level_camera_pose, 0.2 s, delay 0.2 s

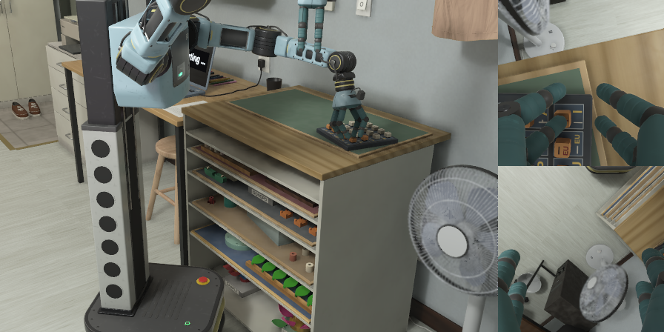R 147 239 1326, 0 100 0, 13 0 99, 112, tips 19 -66 131, 19 66 131, -19 66 131, -19 -66 131. L 319 575 1628, 15 94 -31, -91 1 -40, 28, tips 19 22 131, 19 -22 131, -19 -23 131, -19 22 131. Base. Camera 636, 0 39 92, 100 -1 0
R537560581500600500513500599112t500500500i500500500m500500500r500500500 L580644657515594469409501460028t500500500i500500500m500500500r500500500 B500500500

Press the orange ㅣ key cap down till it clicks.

L579647657514594469408500460028m500500501
